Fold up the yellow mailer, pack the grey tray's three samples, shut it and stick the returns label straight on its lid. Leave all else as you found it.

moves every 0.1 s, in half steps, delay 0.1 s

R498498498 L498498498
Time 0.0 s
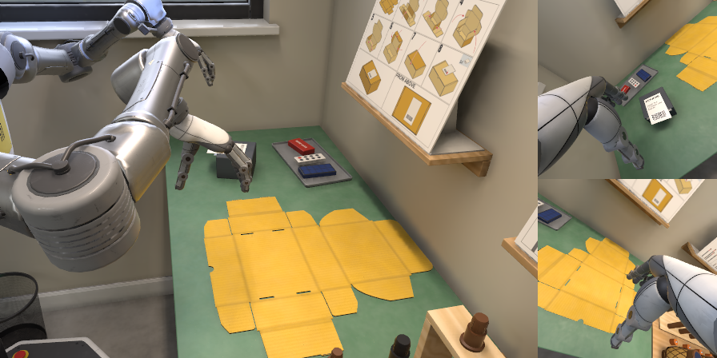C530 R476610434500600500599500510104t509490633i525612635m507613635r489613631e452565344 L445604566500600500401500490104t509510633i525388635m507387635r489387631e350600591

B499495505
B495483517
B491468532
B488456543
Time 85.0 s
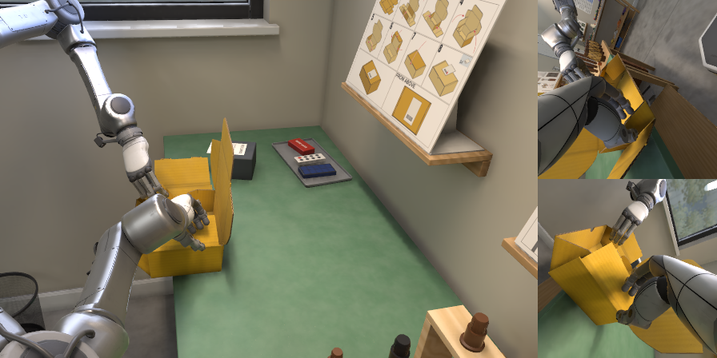C530 R466647438540585533472477593036t514525634i525576635m506577635r489577631e447599312 L432656492546588508482501598025t515470634i525429635m506429635r489430632e359559564

L499498496t501496500i500505500m500504500r500506500
Ri500503501 L499498494i500505500m500504500r500506500
Lt501496500i500505500m500504500r500506500
L501498496t501496500i500505500m500504500r500506500
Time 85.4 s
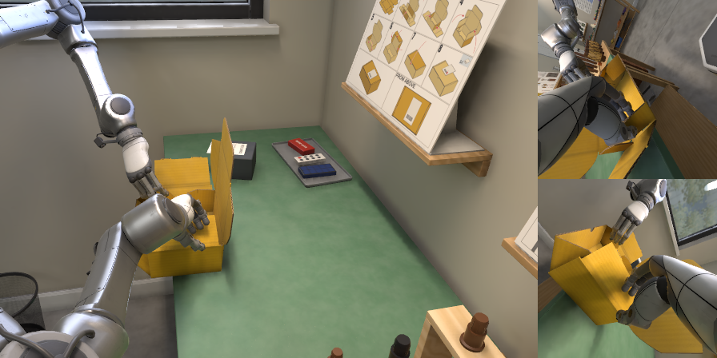C530 R466647438540585533472477593036t514525634i525576635m506577635r489577631e447599312 L432656492546588508482500598016t516466634i525434635m506433635r489437632e360559564

L501498496t501496500i500505500m501504500r500506500
L501498494t501496500i500505500m501504500
Lt501496500i500505500m500504500
L499498496t501496500i500505500m500504500
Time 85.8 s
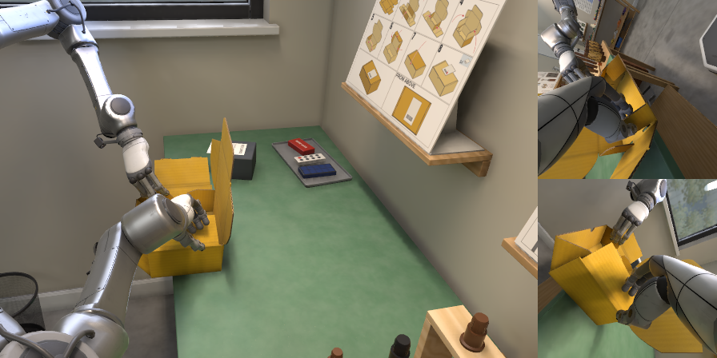C530 R466647438540585533472477593036t514525634i525577635m506577635r489577631e447599312 L432656491546588508482500598007t516462634i525440636m507438635r489444632e361559564

L499498496t500501500m500505500
Ri501502501 L499498494t500501500
L501500494500500502500t501493498i499503498m500500499r500504499
L511504498498500514500t501487496i499506497m500500499
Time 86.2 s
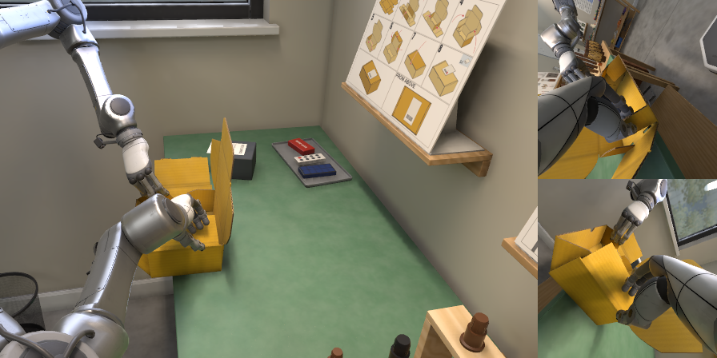C530 R466647438540585533472477593036t514525634i525577636m506577635r489577631e447599312 L433655490546588508482500598002t516462635i525444636m507444635r489444632e361559564

Ri501503500 L520506503496500526500t502483495i498507497m499501499
L526508504495500532500t501484495
L526510504494500534500t501485495r500504498
L526512502494500534500t501486495m500501499r500505498
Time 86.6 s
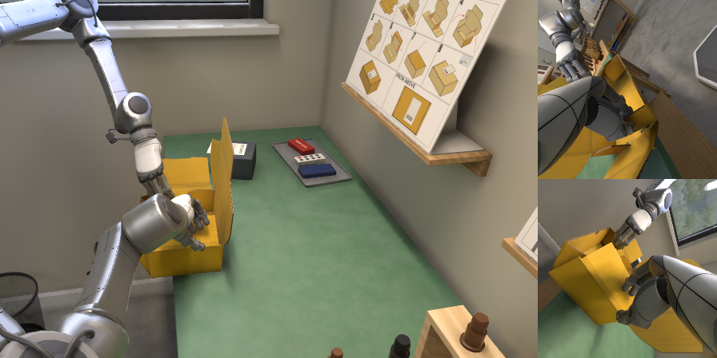C530 R466647438541585533472477593036t514525634i525577636m506577635r489577631e447599312 L436657491533594506482500598000t517460634i524446635m506444634r489445632e371554560

L524514504494500534500t501486495
L522514504494500534500t501486495
R498504500500502498500 L520514503495498532500t501486495r500506497
R496512510496502487500i500501500 L514510502497498520500t500486496
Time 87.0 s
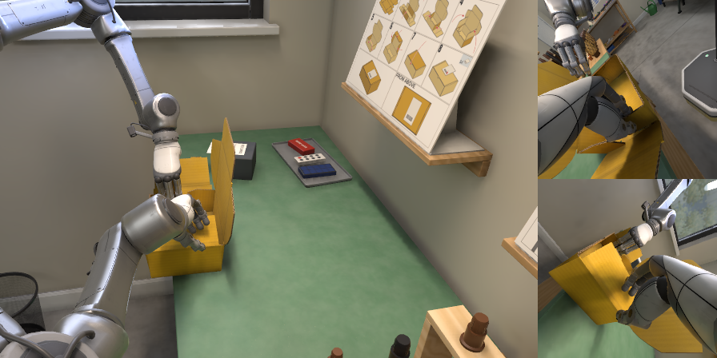C530 R466647438541585533472477593036t514525634i525577636m506577635r489577631e447599312 L440660491506600501482500598000t517460634i524446635m506444634r489445632e385549553

R495524517492502476500 Lt500486496
R491530517491506470500 Lt500486496
R490532510493508470500 L498502500t500486495
R491532503493510470500 Lt500486495
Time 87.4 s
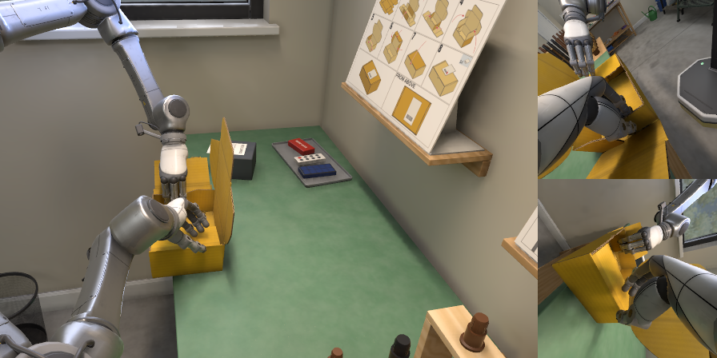C530 R466651441555579528472486595036t514525634i524577635m506577635r489577631e444607316 L441660492500600500481500598000t517460634i524445635m506444634r489445632e390549550

R492534499491512472500 Lt500486495
R494536497492512478500 Lt500486496
R494538497492512485500i501499500 Lt500486496
R496538497493510491500e483528517 L498502498t499486496
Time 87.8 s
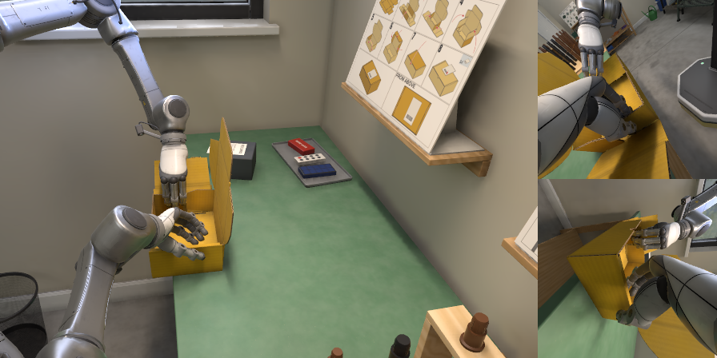C530 R465657441568570520477495597037t514525634i525579635m506577635r489577631e437620320 L442660492500600500481500598000t517460634i524445635m506444634r489445632e390549550

R496538497492508497500i501498500e489518514 Lt499486495
R499524496i500497500 Lt499486495
R499510496 Lt499486495
Ri500497500 Lt499486495
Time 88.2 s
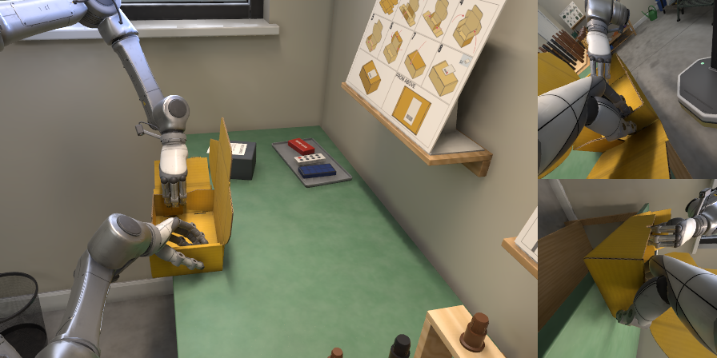C530 R465664441572568514482500598037t514525634i525578636m506577635r489577631e434625323 L442660492500600500481500598000t517460634i524445635m506444634r489445632e390548550

R500500498 Lt499486495i499506498
Lt499486495
Ri500498500 Lt499487496
Rt500502500m500499500r500498500 Lt498487495
R501500496t501505500i500499500m500496500r500495500 Lt498487495
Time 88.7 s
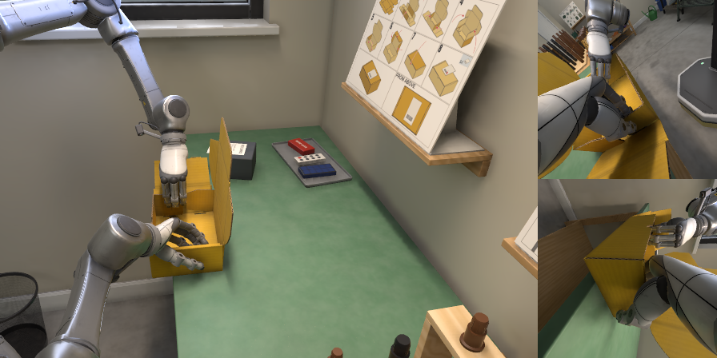C530 R465664441572568513482500598036t514525634i525577636m506577635r489577631e434625323 L442660492500600500481500598000t517460634i524445635m506444634r489445632e390548550

R501500494m500496500 Lt498486495
R501500492t501504500m500496500r500495500 Lt498486495
Rt501504500m500496500r500495500 Lt498486495
R501500494m500496500r500495500 Lt498487495
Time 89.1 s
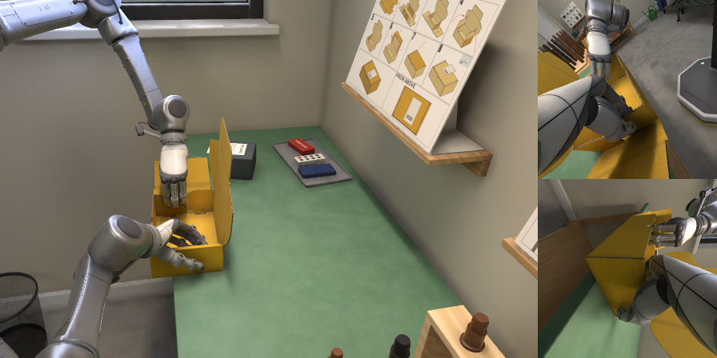C530 R465664440572568513482500598028t515530634i525577636m506572635r489571631e434625322 L442660492500600500481500598000t517460634i524445635m506444634r489445632e390548550

R501500494t501504500m500501500r500495500 Lt498487496
R501498494t500506498i499494499m500498499r499500500 Lt498487496
Rt502522492i498485496m500493497 Lt498487496
R499498496t504535484i498476493m500487496 Lt497487495
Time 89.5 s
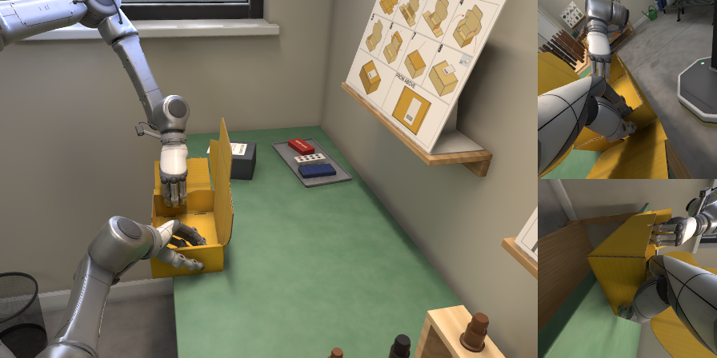C530 R465664439572568513482500598023t516535634i525576636m506572635r489567631e433624321 L442660492500600500481500598000t517460634i524445635m506444634r489446632e390548550

Rt504534483i498479493m500489496 Lt497487495
R498496498t503529487i498482495r500499500 Lt497486495
Rt502528487i498485495m499491497r501498500 Lt497486496
R498496500t501526487i499487495m499491497 Lt497485495i500503498
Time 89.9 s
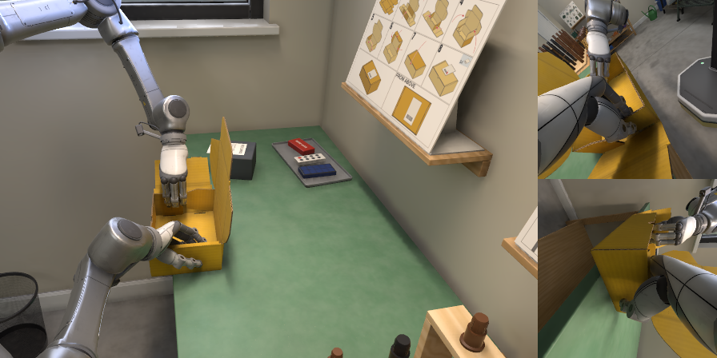C530 R466664438572568513482500598004t518545630i524565633m507565633r488568631e433624321 L442660492500600500481500598000t517461634i524447635m506444634r489445632e390548550

Rt502528485i499486494m499490496r500499500 Lt497485495
R498496498t502530484i498483493m499487495r500498500 Lt497485495
Rt502530484r500496500 Lt497486495i499504499
R499496496t502530484m500487495r500493497 Lt497486495
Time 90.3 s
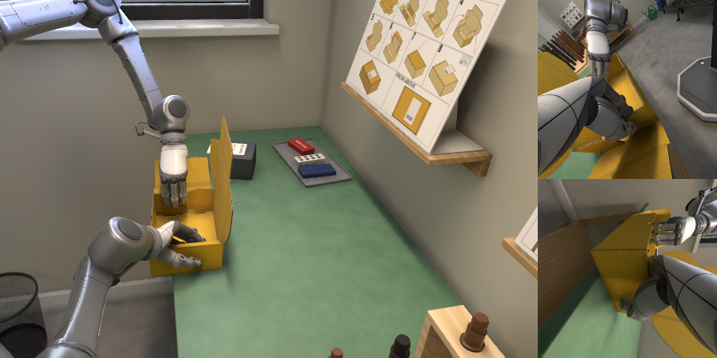C530 R466664438572568513482500598004t518545631i523564633m506565634r489566632e434624320 L442660492500600500481500598000t517460634i525446635m506444634r489445632e390548550

Rt501531484m500487495r500492497 Lt497486496
Rt501531483i499483493 Lt497486496
Rt501532483r500494498 Lt497486496
Rt501532483 Lt496486495
Rt501532483m500487494 Lt496486495
Rt500532483 Lt496486495
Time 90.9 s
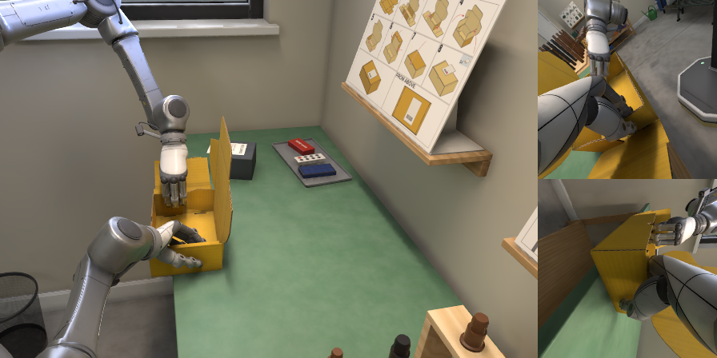C530 R466663438572568513481500598003t518545631i524564633m507564634r489565631e434623320 L442660492500600500481500598000t517460634i525446635m506444634r489445632e390548550

Rt500531483r500493497 Lt496487496
R498498498t500531483 Lt496487496r500506497
Rt500531483 Lt496487495
Rt499531483i499484494 Lt496486495
R498498498t499531483 Lt496486495
Rt499531483 Lt496487496
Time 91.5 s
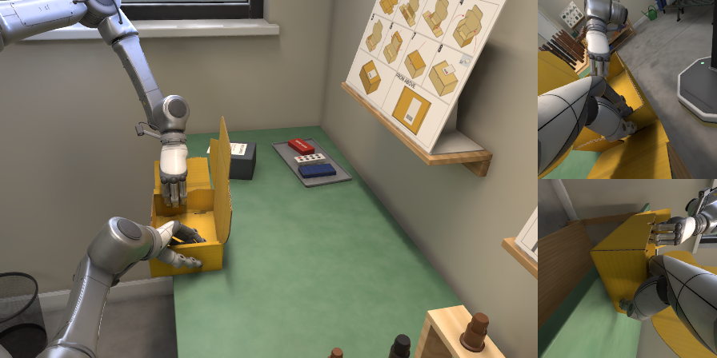C530 R466663438572568513481500598003t518545632i525564634m507564634r489564631e434623320 L442660492500600500481500598000t517460634i525446635m506444634r488445632e390548550

Rt499531483 Lt496487496
Rt498531483 Lt496487496
R498500498t497525488i498488495m499491496r500494497 Lt496486495
R498504498t495517493i498493498m499493498r500495498 Lt496486495
R500508500t494512495i499496498m499494498r500496498 Lt495487495
R500508500t493510496i499497499r500497499 Lt495487496
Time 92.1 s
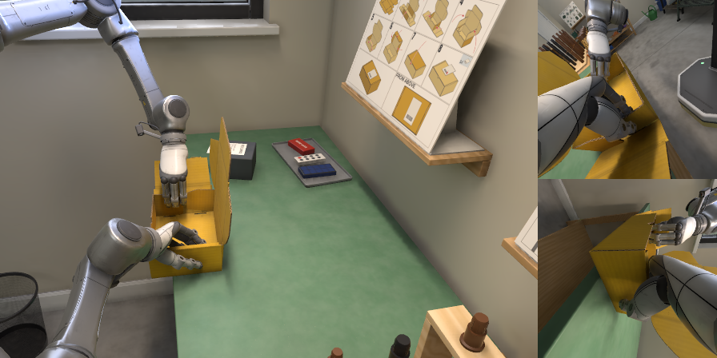C530 R466664437572568513482500598004t518544632i525564634m507564634r488564631e433624320 L442660492500600500481500598000t517460634i525445635m506444634r488446631e390548550

R498510500t494508497i500499500 Lt495487496
R498514498t494507498i500500501m500495498r500498499 Lt495487496
R498516498t494506498m500496499 Lt495487495m500501499
R500516498t495507498 Lt495487495
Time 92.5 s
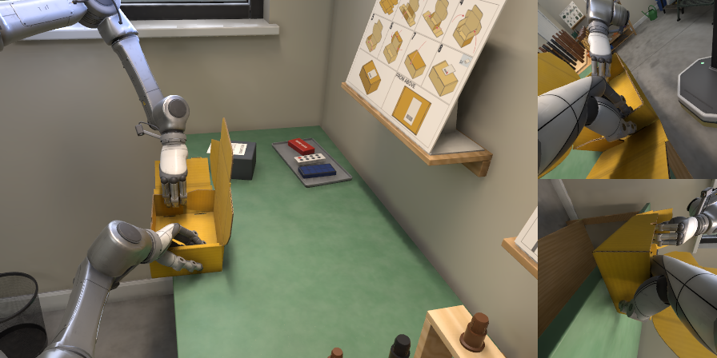C530 R465665438572568514482500598006t517542632i525565634m506563634r488564631e432624320 L442660492500600500481500598000t517460634i525445635m506444634r488446631e390549550

R500516498t495507498r501499500 Lt495487496
R501518496t495508498i499497499r501500500 Lt495487496
R501522496t496508497 Lt495487496m500501500
R501524496t500509498m500498500 Lt495487495
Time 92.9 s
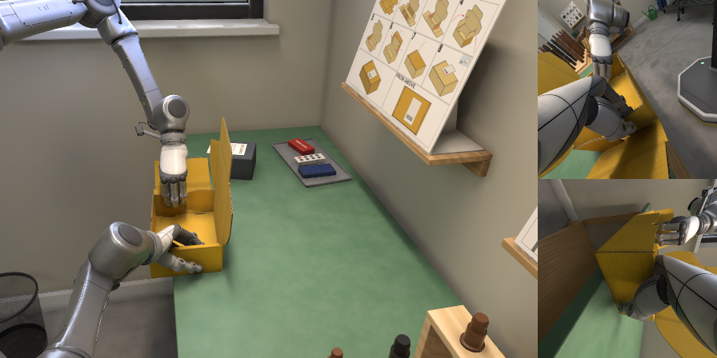C530 R465666438571569514482499598006t517541633i524564635m506563634r489564630e432625320 L442660492500600500481500598000t517460634i525445635m506444633r488446631e390549550

R501524496t500509497r499500500 Lt495487495
Rt501509497 Lt495487496
R503522496t501509497i500498499m500497499 Lt495487496
Rt501509497 Lt495487496
